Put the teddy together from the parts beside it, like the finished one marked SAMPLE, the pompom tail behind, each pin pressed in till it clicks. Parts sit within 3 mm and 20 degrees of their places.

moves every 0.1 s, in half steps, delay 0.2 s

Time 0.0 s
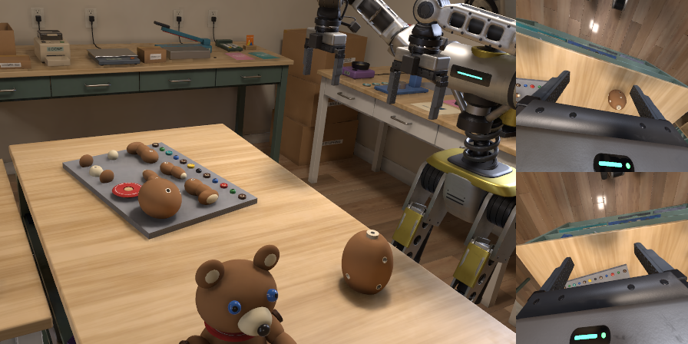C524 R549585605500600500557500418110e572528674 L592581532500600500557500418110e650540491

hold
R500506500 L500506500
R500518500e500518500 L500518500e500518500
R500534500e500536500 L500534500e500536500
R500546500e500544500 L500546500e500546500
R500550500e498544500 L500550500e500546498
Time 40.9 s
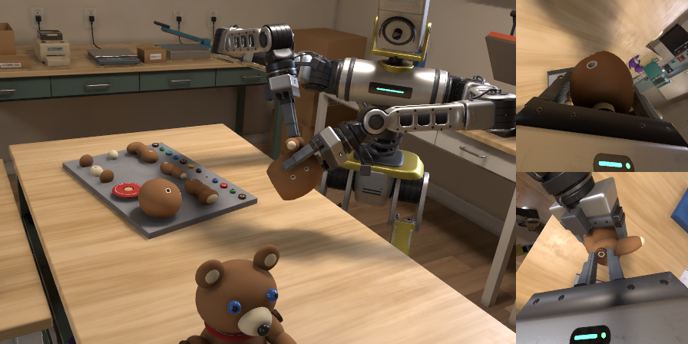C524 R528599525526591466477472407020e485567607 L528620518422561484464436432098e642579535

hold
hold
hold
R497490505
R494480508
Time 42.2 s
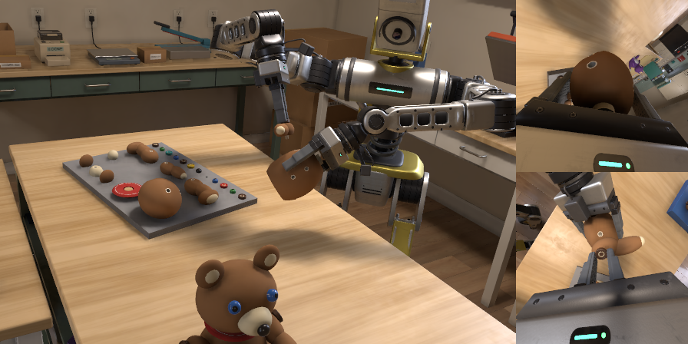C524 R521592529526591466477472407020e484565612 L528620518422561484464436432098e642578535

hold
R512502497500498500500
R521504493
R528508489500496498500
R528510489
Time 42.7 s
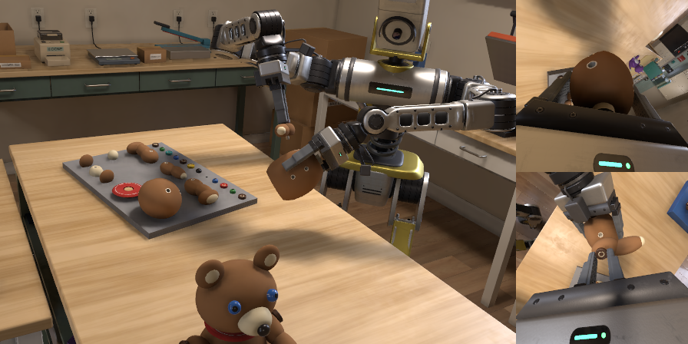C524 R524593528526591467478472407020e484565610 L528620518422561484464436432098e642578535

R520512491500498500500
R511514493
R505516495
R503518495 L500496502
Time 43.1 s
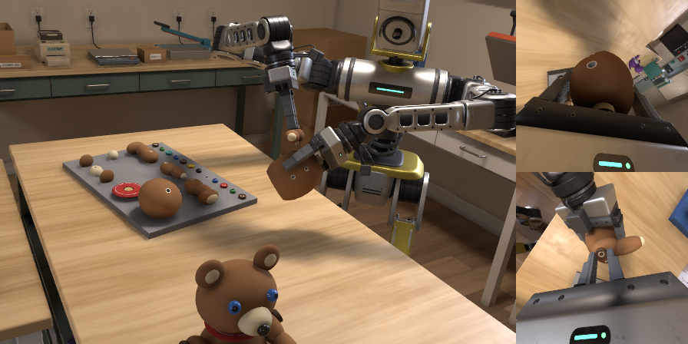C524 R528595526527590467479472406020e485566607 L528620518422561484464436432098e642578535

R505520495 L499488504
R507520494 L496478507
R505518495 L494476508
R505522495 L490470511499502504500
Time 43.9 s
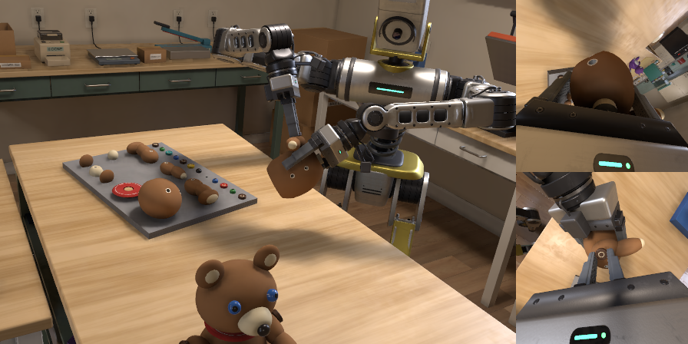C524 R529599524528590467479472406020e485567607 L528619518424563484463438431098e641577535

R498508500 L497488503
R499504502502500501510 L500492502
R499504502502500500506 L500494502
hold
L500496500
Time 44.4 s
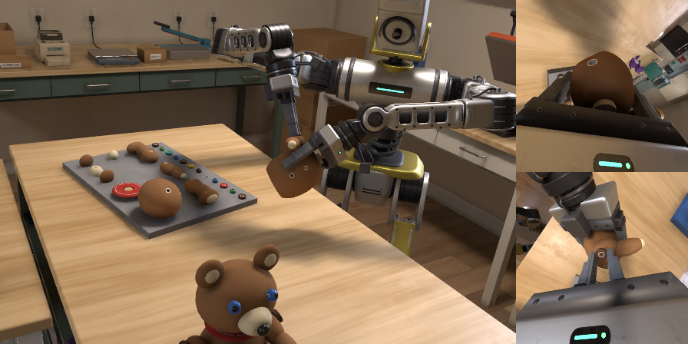C524 R529598525528590467480472406026e485567607 L528619519422561484464437432098e642578535

hold
R498498500 L501500498500500500500
R497496503 L503504497
R499494502 L503506497
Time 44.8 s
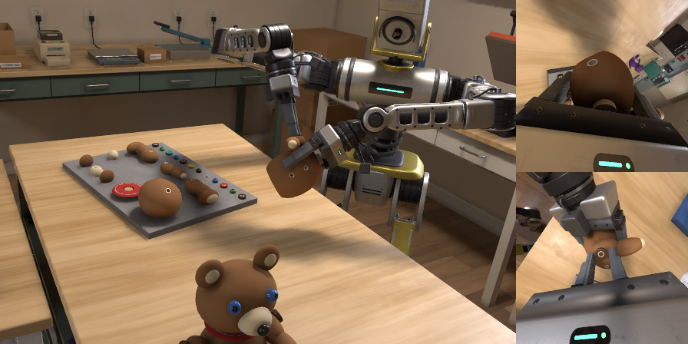C524 R528598525528590467479473406026e485567607 L528619518422561484464436432098e642578535

hold
hold
R500500500500500500474
hold
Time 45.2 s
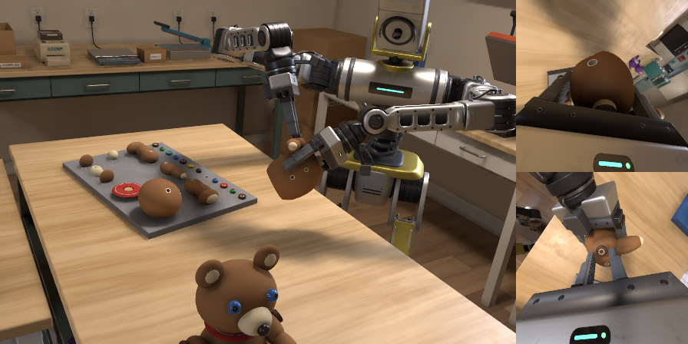C524 R528598525528590468479473406026e485567607 L528620518423561484464437432098e642579535

hold
hold
R500500502
R499496502
R499492502
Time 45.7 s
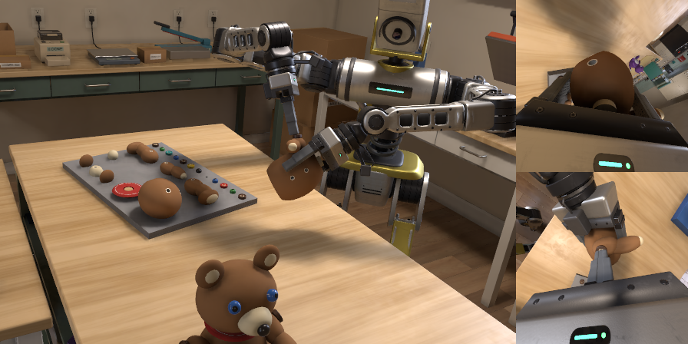C524 R528598525528590467479473406000e485567607 L528620518423561484464437432098e642579535

hold
hold
hold
R497490505
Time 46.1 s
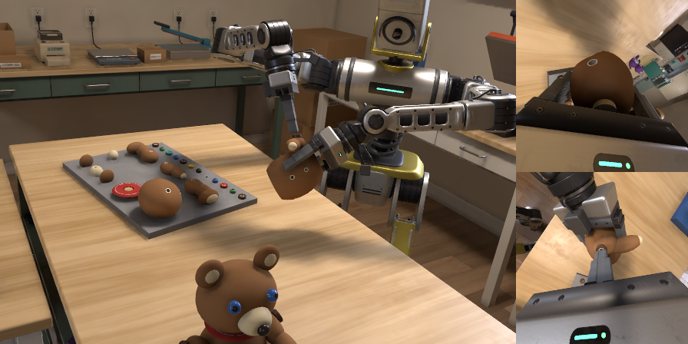C524 R528597525528590468479473406000e485566607 L528620518423561484464437432098e642579535

R494480508
R486476510
R478480512
R474486511
R475490508e496494516
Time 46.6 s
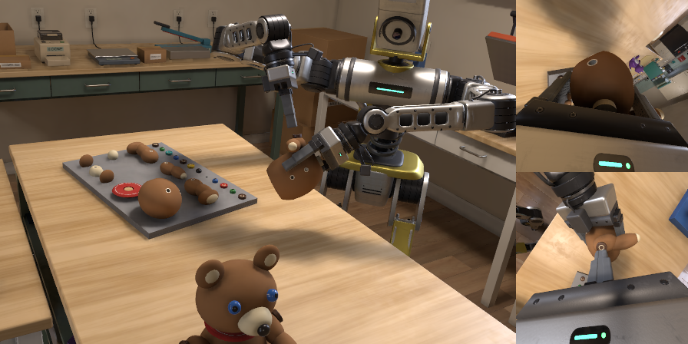C524 R526593527528590467479472406000e485566609 L528620518423561484464437432098e642579535

R484494504
hold
hold
hold
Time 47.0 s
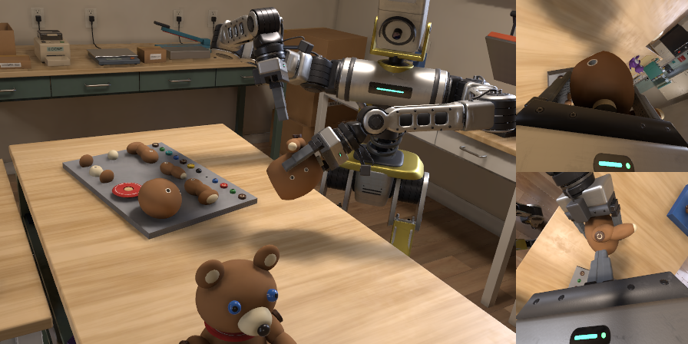C524 R522591528528590467479472406000e484565611 L528620518423561484464437432098e642579535

hold
R504502501500500502529
R506502499501500504500
R512502497501502506500
R516502496502502508500
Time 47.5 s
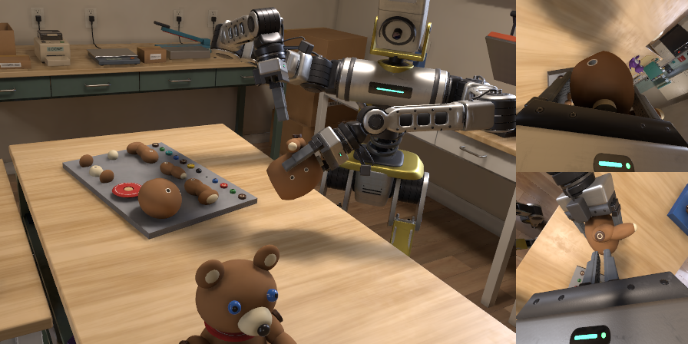C524 R522591528527591468480473406029e485565610 L528620518423561484464437432098e642579535

R517504496501502510500
R519504495501504510500
R519504495502504508500
R517504496502502508500
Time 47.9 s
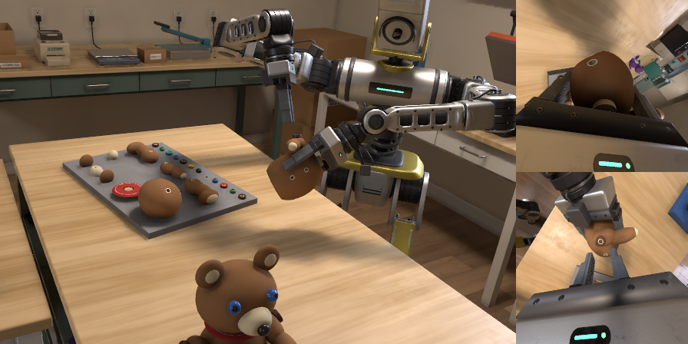C524 R526592527520593468479472406029e487562607 L528620518423561484464437432098e642579535

R512504497501500506500
R508502498501500504500
hold
R502502500
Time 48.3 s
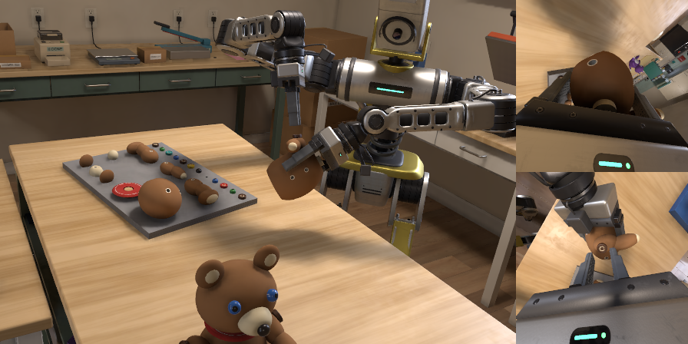C524 R529593526516594469480473406029e488561605 L528620518423561484464437432098e642579535

R503514495
R504526493
R504526493
R503520495
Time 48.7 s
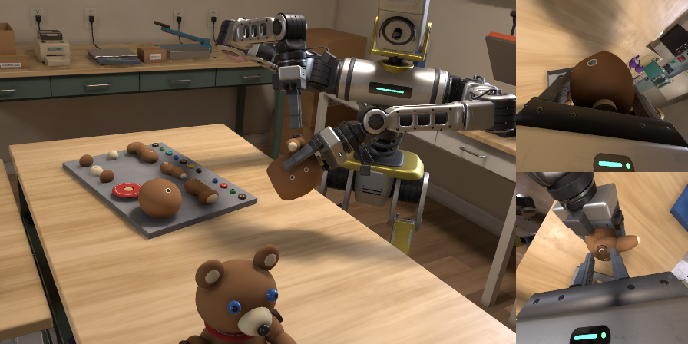C524 R529597525515594470480473406029e489562604 L528620518423561484464437432098e642579535

R503510497
hold
hold
R500500500500500500471
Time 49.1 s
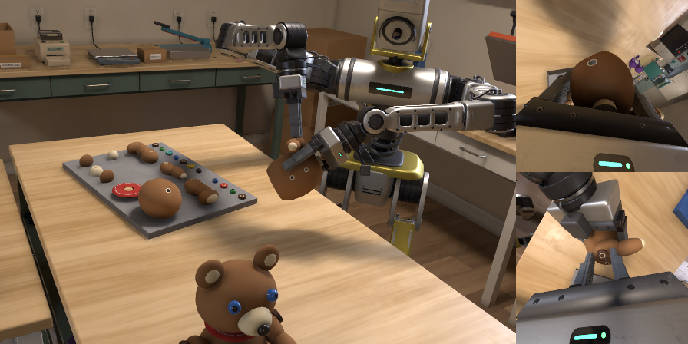C524 R530599524515594470480473406029e488563603 L528620518423561484464437432098e642579535

hold
hold
hold
hold
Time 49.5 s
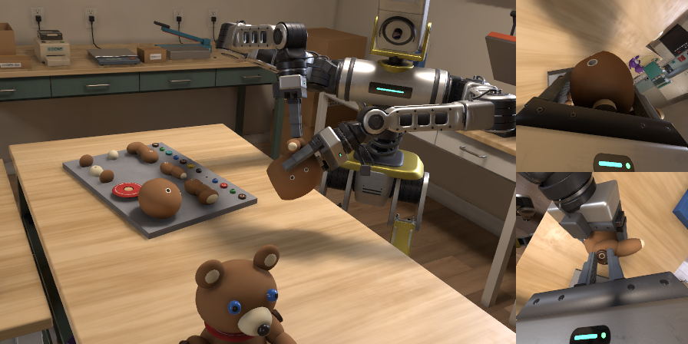C524 R530599524516594470480473406020e489563603 L528620518423561484464437432098e642579535

hold
R498506499 L500490502
R497514497 L499482504
R495520497 L496474509
R495526495 L493466512500502506500
R497528497 L492464510
R497526497 L494468510
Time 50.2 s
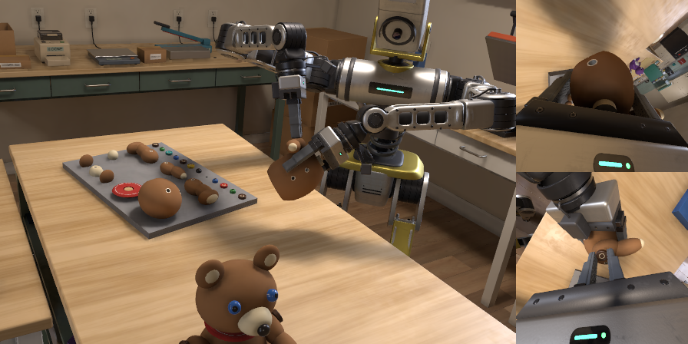C524 R529599524516594469480472406020e488564604 L528620518424563484463438431098e641578535

R501522498 L496476507
R503520497 L497484505
R503518497 L499490502498502507500
L498496500
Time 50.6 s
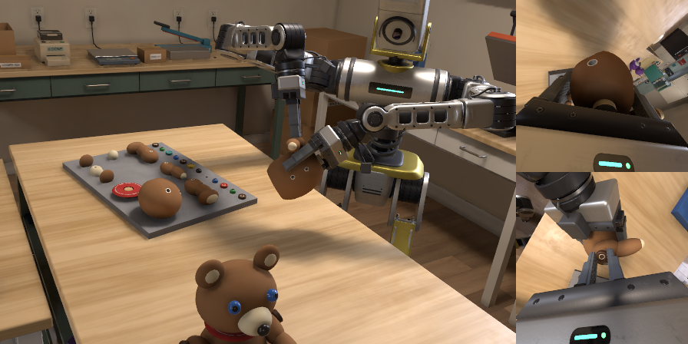C524 R529599524516594469480472406020e488564603 L528620518424563484463438431098e642579535

L499494502
L500492502
hold
hold
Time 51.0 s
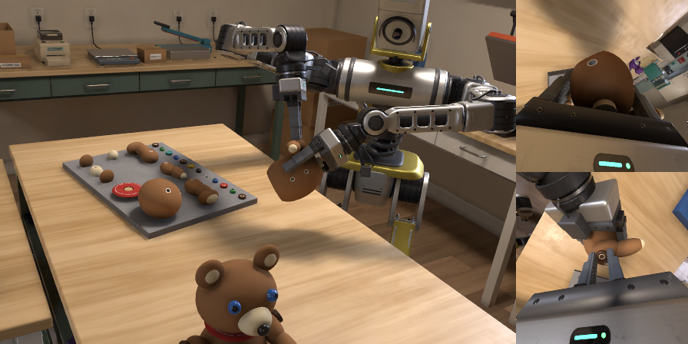C524 R530600524516594469480472406020e488564603 L528621518423562484464437431098e642579535

R500508500502500501507 L499490502
hold
hold
hold
hold
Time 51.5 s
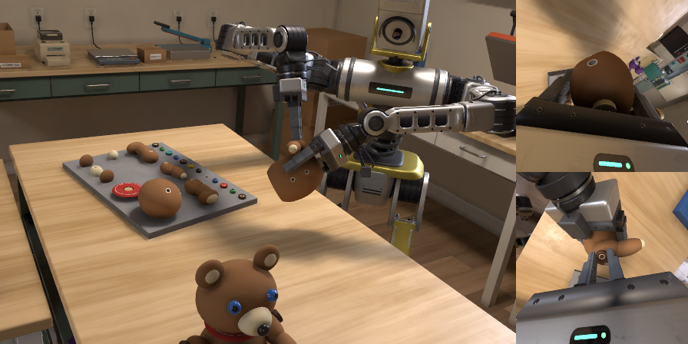C524 R530600524515594469480472406020e488564603 L528621518423562484464437431098e642579535

R499502502
R499496504
R499490504 L500492502498500500500
R499488504
hold
L501502498
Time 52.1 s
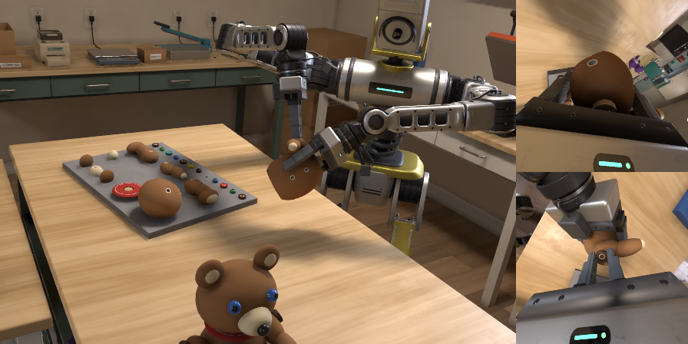C524 R530599524515594469480473406020e489563603 L528620518422561484464437431098e642579535

hold
L502502500500500500500
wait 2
R499496502500500500510
R499496502500500500509 L501502498
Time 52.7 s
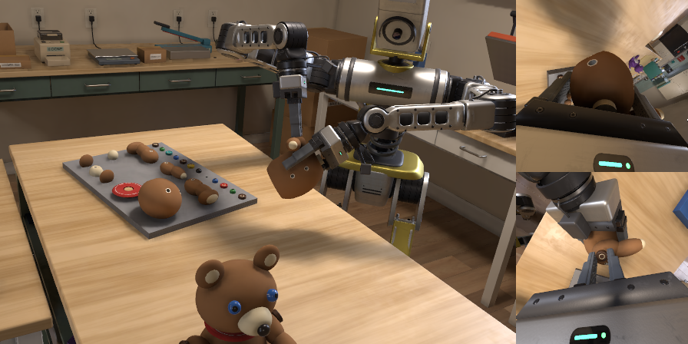C524 R530599524515594470480473406022e489563603 L528620518423561484464437432098e642579535

R500498502
hold
hold
hold
R499494502
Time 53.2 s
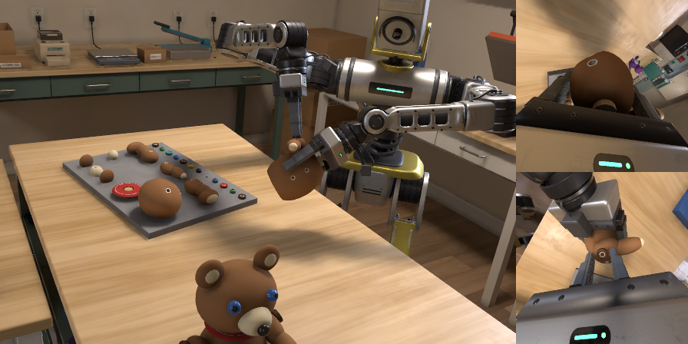C524 R530598525515594470480473406029e489563603 L528620518423561484464437432098e642579535

R497484505
R491472515500502500500
R482466525502504500500
R462478545504510499500
R443496562506514499500e470508561
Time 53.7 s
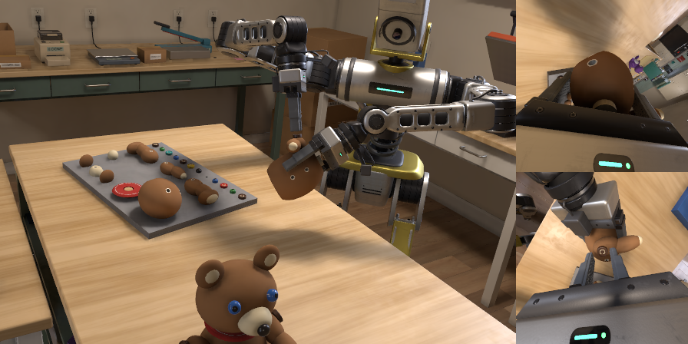C524 R527593528515594470479474406029e488562606 L528620518423561484464437432098e642579535

R425520579510520498500e462522578
R415536588512524497500e460538586
R410544591512526497500e465546589 L500496500494492493500
R410546593514526497500 L500494500493486487500
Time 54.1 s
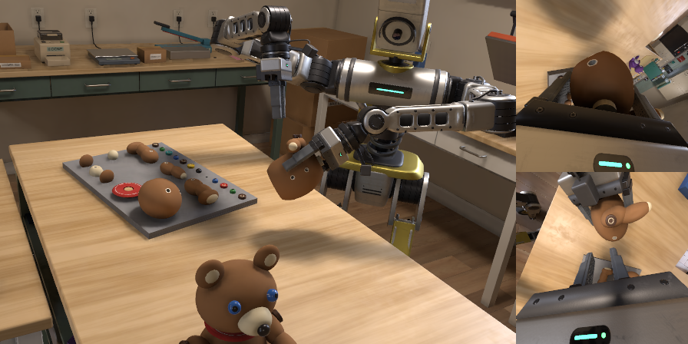C524 R513596544513596474465479409029e480566622 L528620518423561484464437432098e642579535

R411546595514526499500 L499490502494490491500
R410546593513526501500
R410546591513526501500
R410546591512526499500
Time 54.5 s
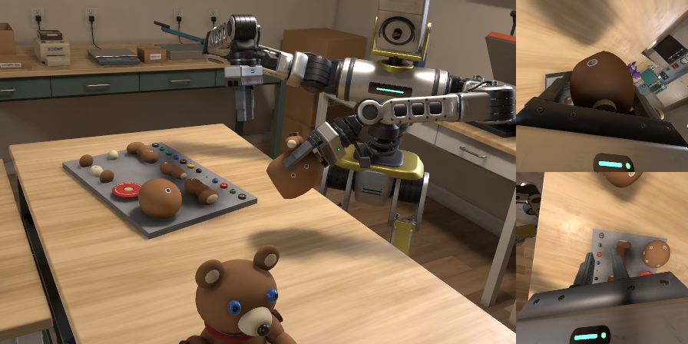C524 R493606564510598480447488416029e476579641 L528619518428565476465436432098e639574536

R408546591510526499500 L500498500
R408544591511526501500
R410544593511526503500
R410544591511528503500e520540553
